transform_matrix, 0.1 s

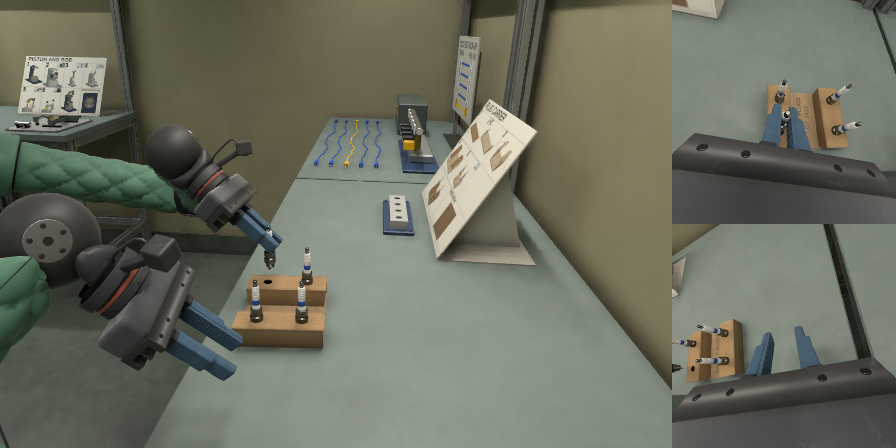R 869 -178 98, 68 24 -69, 14 -97 -21, 30. L 841 105 104, 75 -4 -66, -5 -100 0, 9. Base. Camera 1050 -593 430, -14 92 -38, 99 15 2
right matrix: 0.721 0.138 0.679 0.869 -0.044 -0.969 0.244 -0.178 0.691 -0.206 -0.693 0.098; gripper: 0.030
left matrix: 0.654 -0.051 0.755 0.841 -0.036 -0.999 -0.036 0.105 0.756 -0.004 -0.655 0.104; gripper: 0.009
base: 0.000 0.000 0.000

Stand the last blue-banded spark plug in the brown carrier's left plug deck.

right matrix: 0.721 0.138 0.679 0.869 -0.043 -0.969 0.243 -0.178 0.691 -0.204 -0.693 0.098
left matrix: 0.653 -0.061 0.755 0.838 -0.037 -0.998 -0.049 0.099 0.756 0.004 -0.654 0.090; gripper: 0.000
